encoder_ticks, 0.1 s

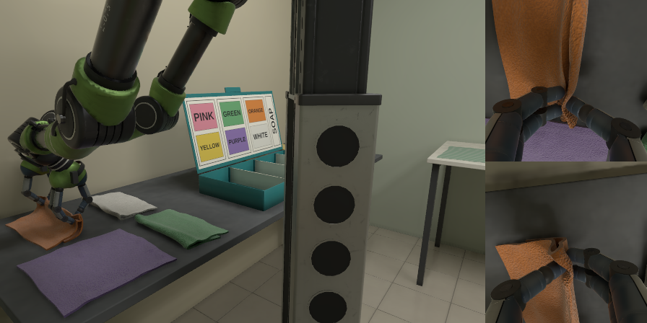R joints 15 27 62 37 -75 107, 652 -307 51, -1 -1 -100, -60 -80 2, 0, tips 0 -7 141, 12 9 144, -12 9 144. L joints -38 34 50 39 -85 88, 497 -191 50, 1 2 -100, -60 -80 -2, 0, tips 0 8 142, 12 -10 145, -12 -10 144. Torso joints 674. Base. Camera 3 608 399, 5 -97 -23, -100 -5 0
2215,2356,2756,2469,1190,3266,0,0,-7,141,12,9,144,-12,9,144,1613,2437,2620,2492,1082,3044,0,0,8,142,12,-10,145,-12,-10,144,674,0,0,2048

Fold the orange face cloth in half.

2239,2342,2755,2475,1187,3237,0,0,14,129,12,-9,135,-12,-8,136,1590,2446,2579,2497,1121,3040,0,0,-14,129,12,9,136,-12,9,136,674,0,0,2048
